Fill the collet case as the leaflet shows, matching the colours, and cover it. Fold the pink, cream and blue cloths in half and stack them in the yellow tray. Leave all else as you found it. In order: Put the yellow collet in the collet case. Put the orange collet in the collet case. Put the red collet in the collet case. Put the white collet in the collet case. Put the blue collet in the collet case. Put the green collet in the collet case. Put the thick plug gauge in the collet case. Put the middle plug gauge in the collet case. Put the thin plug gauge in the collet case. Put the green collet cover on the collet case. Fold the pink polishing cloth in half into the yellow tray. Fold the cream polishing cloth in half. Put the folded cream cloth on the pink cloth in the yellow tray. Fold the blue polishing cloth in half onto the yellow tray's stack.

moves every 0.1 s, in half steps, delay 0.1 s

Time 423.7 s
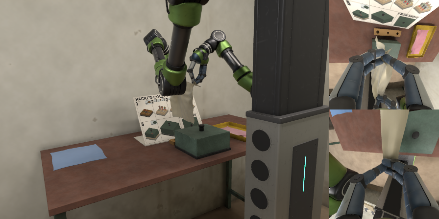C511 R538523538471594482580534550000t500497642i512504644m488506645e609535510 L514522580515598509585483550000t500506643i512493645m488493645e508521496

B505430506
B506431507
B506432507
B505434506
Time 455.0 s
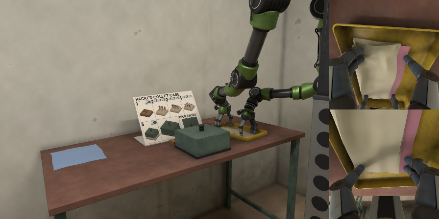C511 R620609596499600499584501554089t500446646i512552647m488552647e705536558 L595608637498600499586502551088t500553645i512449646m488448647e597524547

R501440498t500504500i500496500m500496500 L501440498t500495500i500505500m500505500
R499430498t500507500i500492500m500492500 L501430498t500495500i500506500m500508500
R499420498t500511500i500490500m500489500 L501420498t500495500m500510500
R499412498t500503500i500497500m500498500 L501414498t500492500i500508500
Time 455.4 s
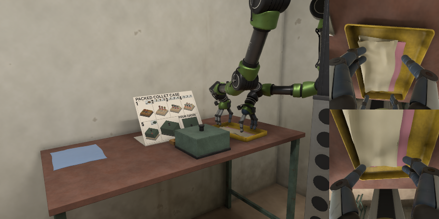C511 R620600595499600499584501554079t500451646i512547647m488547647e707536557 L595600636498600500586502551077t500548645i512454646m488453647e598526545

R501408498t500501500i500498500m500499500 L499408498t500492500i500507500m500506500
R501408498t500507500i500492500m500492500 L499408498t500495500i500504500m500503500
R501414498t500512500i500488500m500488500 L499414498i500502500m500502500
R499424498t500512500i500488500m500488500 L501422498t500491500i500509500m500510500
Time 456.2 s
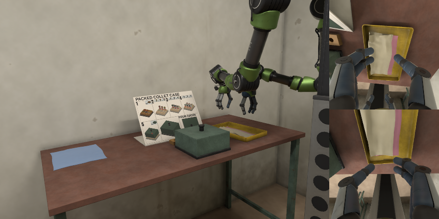C511 R620575595499600499584501554040t500471646i512528647m488528647e706536558 L595575636498600499586502551041t500529646i512471647m488471647e598526543

R501494498t500511497i500492498m500492498 Lt500496499i500503499m500503499
Rt500501500i500499500m500499500 Lt500489498i500508499m500509499
Rt500505499i500495499m500495499 Lt500499500i500500501m500501500
Rt500496502i500502501m500502501 Lt500495499i500504500m500505500
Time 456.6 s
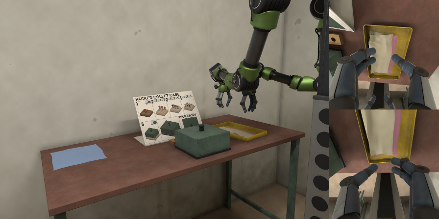C511 R620574595499600499584501554028t500478644i512523645m488523645e705536558 L595573636498600499586502551032t500524645i512475646m488475646e598526543

Lt500505501i500498501m500497501 B500501500
B500505500
B500511499
Lt500502501 B501518499
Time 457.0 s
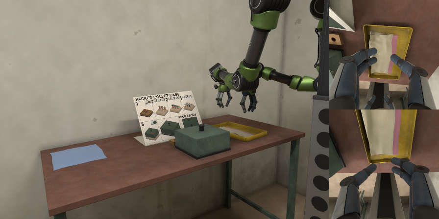C511 R619574595499600499584501554033t500474646i512524646m488525646e705536558 L595573636498600499586502551031t500524645i512476646m488476647e597526543

B501524498
B501530498
B501536498
B502542498
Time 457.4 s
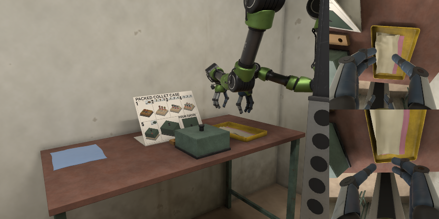C511 R611574590499600499584501554034t500474646i512524646m488525646e697536552 L587573631498600499586502551034t500526646i512475647m488475647e589526538

B502547497
B502551497
B502555497
B502559496
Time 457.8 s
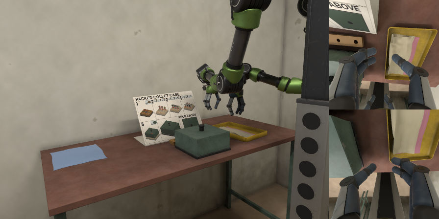C511 R595574581499600499585501553034t500474646i512524646m488525646e680536542 L571573622498600499586502550034t500526646i512475647m488475647e572526529

B502563496
B503566496
B503568496
B503570496
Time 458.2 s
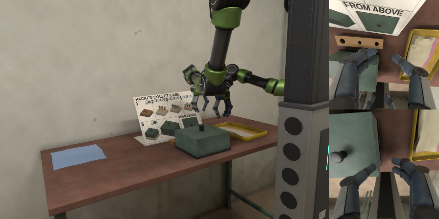C511 R573574568499600499585501552034t500474646i512524646m488525646e657536528 L549573609498600499587502549034t500526646i512475647m488475647e550526516

B502571496
B503572495
B503572495
B503572496
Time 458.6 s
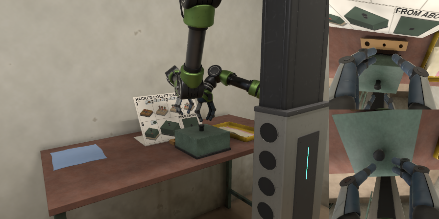C511 R547574553499600499586501551034t500474646i512524646m488525646e631536513 L524573595498600499588502548034t500526646i512475647m488475647e523526502

B502570496
B502569496
B503567496
B503564496
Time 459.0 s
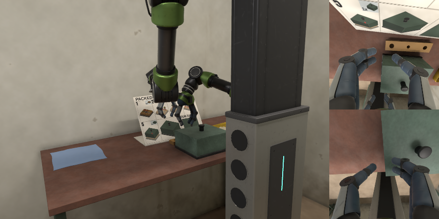C511 R521574539499600499587501550034t500474646i512524646m488525646e605536497 L499573581498600499588502547034t500526646i512475647m488475647e497526488

B502561496
B502557496
L504498499 B502553497
B502548497
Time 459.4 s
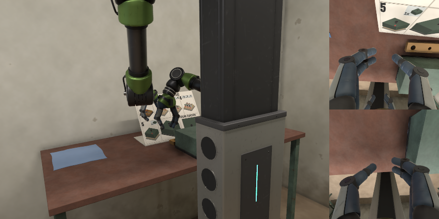C511 R499574527499600499587501549034t500474646i512524646m488525646e582536484 L477573569498600499589502546034t500526646i512475647m488475647e474526476

B502544497
B501538498
B501533498
B501527498
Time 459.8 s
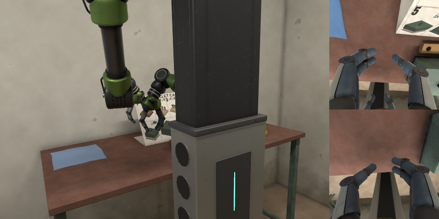C511 R482574518499600499587501548034t500474646i512524646m488525646e565536475 L461573561498600499589502545034t500526646i512475647m488475647e457526468

B501520499
B500514499
B500508499
B502503500
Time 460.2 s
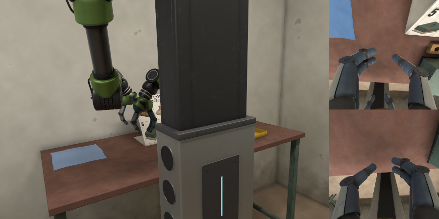C511 R474574514499600499588501548034t500474646i512524646m488525646e557536471 L453573557499600499589502545034t500526646i512475647m488475647e449526464

B510502501
B521505500
B532509500
B541511500
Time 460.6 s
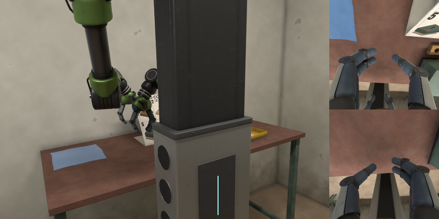C511 R472573516499600500588501548034t500474646i512524646m488525646e554536474 L451572559498600500589502545034t500526646i512475647m488475647e446526467

B547513500
B551514500
B552515501
B549514501
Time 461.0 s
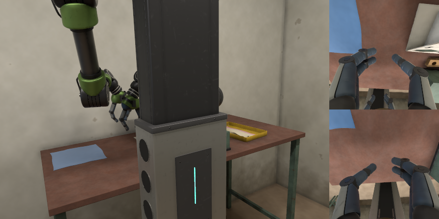C511 R457574532499600499588501548034t500474646i512524646m488525646e539536488 L435573574498600499589502545034t500526646i512475647m488475647e432526481

B543512500
B536509500
B527507500
B516504500
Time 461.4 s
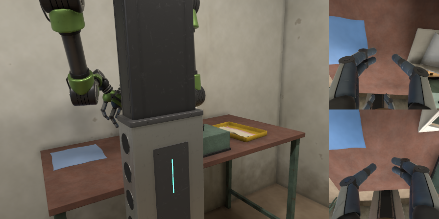C511 R443574546499600499588501548034t500474646i512524646m488525646e526536502 L421573588498600499589502545034t500526646i512475647m488475647e418526495

hold
hold
hold
hold
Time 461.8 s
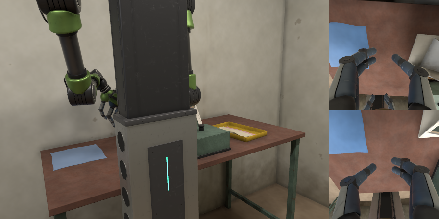C511 R440574548499600499588501548034t500474646i512524646m488525646e523536505 L419573591498600499589502545034t500526646i512475647m488475647e415526498

hold
hold
hold
R501498498
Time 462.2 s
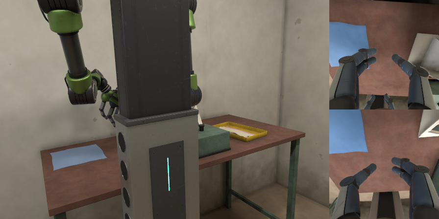C511 R440574548499600499588501548034t500474646i512524646m488525646e523536505 L419573591498600499589502545034t500526646i512475647m488475647e415526498

hold
hold
hold
hold
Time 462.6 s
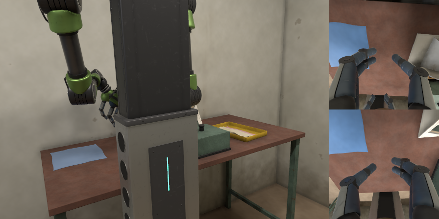C511 R440573548499600499588501548034t500474646i512525646m488525646e523536505 L419573591498600499589502545034t500526646i512475647m488475647e415526498

hold
R491510497 L491510497
R481522491 L481522491
R469538486 L467538487
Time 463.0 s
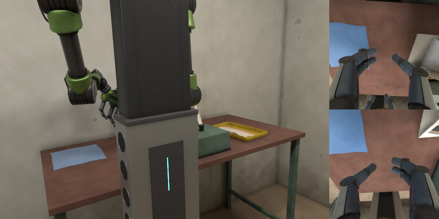C511 R440574549499600499588501548034t500474646i512525646m488525646e523536505 L419573591498600499589502545034t500526646i512475647m488475647e415526498

R458550483 L456550486
R451556481502502499500 L447558484
R447560482 L445562483502498499500
R447560482 L445562483
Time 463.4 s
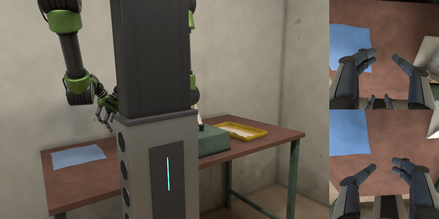C511 R434581546499600500588501548034t500474646i512525646m488525646e521536507 L412580589498600499589502545034t500526646i512475647m488475647e413527497

R449560482 L445562483
R448560480500500500500 L445562483
R448560480 L445562483
R447560482502502499500 L445562485502498501500
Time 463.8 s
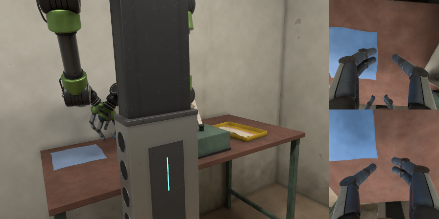C511 R426591544500600500588500548034t500474646i512525646m488525646e517536510 L403591587499600500589501546034t500526646i512475647m488475647e410527496

R449560482502502499500 L447562484
R451558483 L450558486
R456552484 L454552484
R465542487500500500500 L461542489
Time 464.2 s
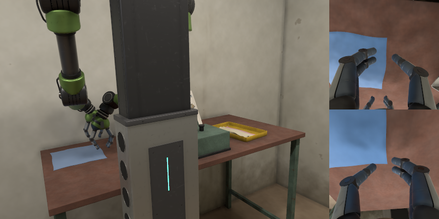C511 R417601541501600501588499547034t500474646i512525646m488525646e510536513 L394601585499600500589501546034t500526646i512475647m488475647e407526496

R474532489 L472534490
R485528492 L484528494
R493526496 L493524496
R499522498 L498520499
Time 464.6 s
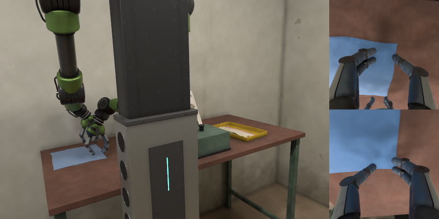C511 R412607540502600501588498547034t500474646i512525646m488525646e505535515 L389608583499600501589501547034t500526646i512475647m488475647e404525498

R502518499 L499516498
L501510498
hold
hold
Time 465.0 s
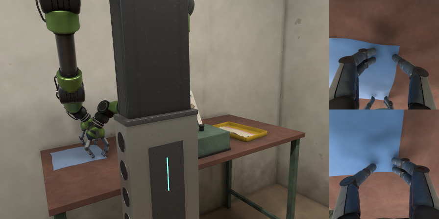C511 R412611539501600500588499547034t500474646i512525646m488525646e504535515 L388611583498600501589501547034t500526646i512475647m488475647e403524499

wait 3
L502500499
hold
L502498501
hold
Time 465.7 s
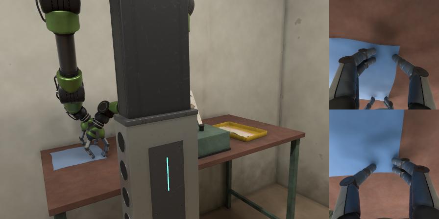C511 R412611539501600500588499547034t500474646i512525646m488525646e504535515 L389611583498600501589501546034t500526646i512475647m488475647e403524499

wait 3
R501500498 L503500497
R501502498 L503502495
R501504498
R502506499
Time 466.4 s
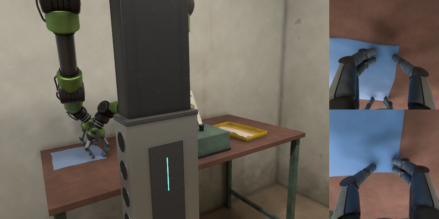C511 R412611539501600500588499547034t500474646i512525646m488525646e504535515 L389611583498600501589501546034t500526646i512475647m488475647e403524499

R502506499
R502506499 L501500498
L501502498
R502504499
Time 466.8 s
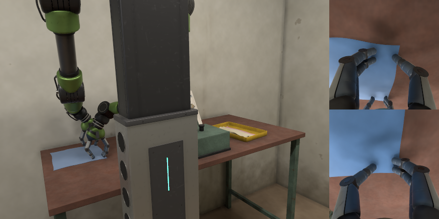C511 R411612539501600500588499547034t500474645i512525646m488525646e504535515 L389612583498600501589501546034t500526646i512475647m488475647e404524499

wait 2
L502502499
Ri500501501
hold
Rm500500501
hold
Li500501500
Rt500502500i500498500m500498500 Lt500497499i500502499m500502499
R504502499t500506499i500496499m500496499 L502502499t500494498i500505499m500505499
R504502501t500510497i500493498m500493498 L504500501t500490497i500507498m500507498
R506502500t500510497i500492498m500492498 L504500501m500507499
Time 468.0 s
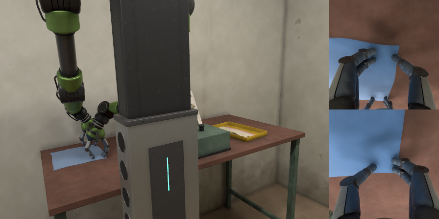C511 R412612539501600501588498547032t500475646i512524647m488525647e504535515 L389612583498600501589501546032t500524645i512476646m488476646e403524500

R504502501t500507498 L506500500t500494499i500506499m500506499
R506502500t500504499i500495499m500494499 L506500500t500496499i500505499m500505499
R506502500t500503499i500496499m500495499 L506500500t500497500i500504500
R506502500t500503500i500496500 L506500500t500497500i500504500m500504500
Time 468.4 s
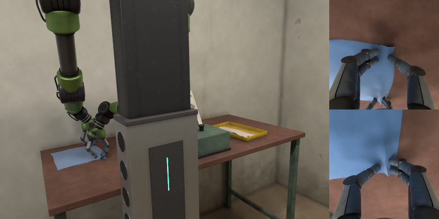C511 R412612540501600501588499547016t500485643i512517645m488519645e504535515 L390612584498600501589501547016t500516643i512482645m488482645e404524500

R506502500m500496500 L507500502
R507502502t500502500m500496500 L507502502t500497500i500504500m500503500
Rt500503500i500497500m500496500 L507502502t500497499i500505499m500503499
R507504502t500503499m500496499 L509502502m500503499
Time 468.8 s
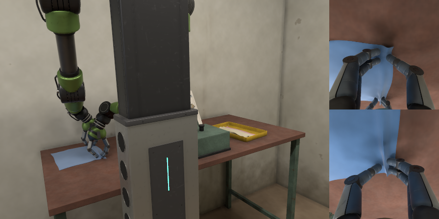C511 R413612540501600501588499547011t500487643i512514645m488515645e505535515 L390612584498600501588501547011t500513643i512483645m488486645e404524500

R507504502502500499500t500504499i500497499m500496499 Lt500497500i500506499m500503500
R507504502 L509502502t500498500
R506502500i500498500m500497500 L509502502
R506502500t500502500 L509502502t500498500i500507499m500502500
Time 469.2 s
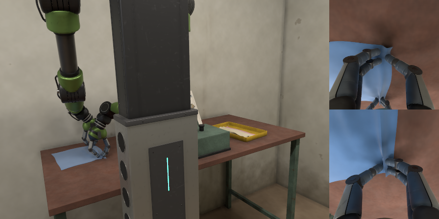C511 R414612541502600501588498547005t500490642i512510644m488512644e505535515 L391612584498600501588501547007t500510643i512484645m488489645e404524500

R507502502
R507504502i500499500m500498500 L506502500t500498500i500506499m500502500
Rt500503499i500499500m500498500 L506502500t500498500i500506499m500502500
R506504500499500498500i500499500 Lm500502500
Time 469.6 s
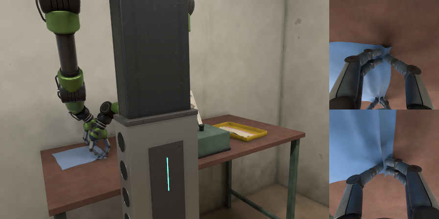C511 R414612541501600501588498547003t500490643i512509644m488510644e506535515 L392612585498600501588501547003t500508643i512487645m488490645e404524500

Lt500498499i500506499m500502499
Ri500499500 Lt500498499m500503499
hold
Rm500499500 Lt500498500
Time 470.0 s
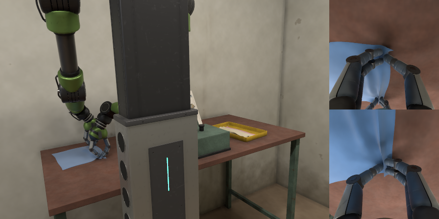C511 R415612541502600501588498547002t500490643i512509644m488509644e506535515 L392612585498600501588501547000t500506642i512488645m488493644e404524501

Rt500504499
hold
Li500506498m500501500
Rt500509496i500494498m500494498 L502500499t500493496i500511496m500505498
R504502501t500513494i500491497m500491497 Lt500489494i500514495m500508497
Ri500491497 Lm500508497
Rt500513494
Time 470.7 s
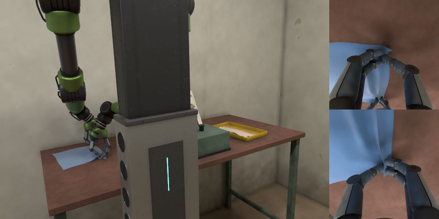C511 R415612541502600501588498547000t500491643i512508644m488508644e506535515 L392612585498600501589501546000t500504641i512490645m488496643e405524501

Ri500491497
Rm500491497 Lt500491496i500512495
Lm500506497
hold
Ri500491496 Li500513495
Rt500514494 Lt500490495m500507497
L502498499
R503498497m500491496 L502496499
R503496497i500490496 L502494499
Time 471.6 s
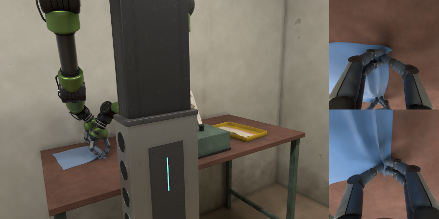C511 R415612541502600501588498547000t500491643i512508644m488508645e506535515 L392612585498600501589501546000t500502641i512492645m488497643e405524501

R501490498 L499488498m500508497
R499484498 L499482496i500509496
R499478498 L499478496
R499474496m500491496 L499474496
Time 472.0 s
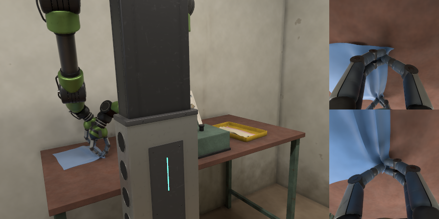C511 R415611541502600501588498547000t500493643i512508645m488507644e506535515 L392610585498600501589501547000t500502641i512496644m488497644e405524500

R499470496 L497468497
R499468496t500513494i500489496 L497466497
R499476498
L501486498
